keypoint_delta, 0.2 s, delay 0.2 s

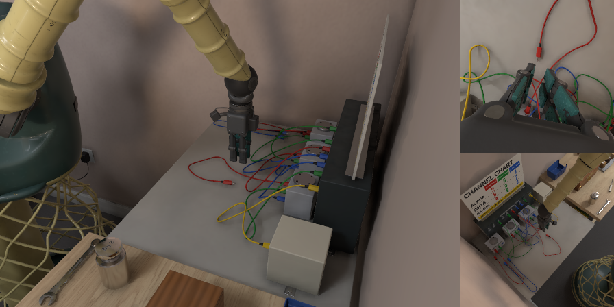R 29 591 892, 0 100 0, 35 0 94, 21. Base. Camera 709, 0 55 83, 100 0 0

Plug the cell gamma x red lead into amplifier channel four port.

R455549508504500499495501502 B500500500
